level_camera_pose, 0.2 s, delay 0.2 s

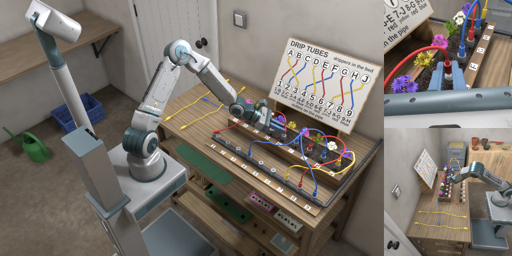R 309 1009 1051, 86 44 -25, -28 0 -96, 12. Base. Camera 1149, -6 68 73, 100 9 0
R577752513586544475472500404012 B500500500

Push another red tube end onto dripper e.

R577758512586545475472499404000
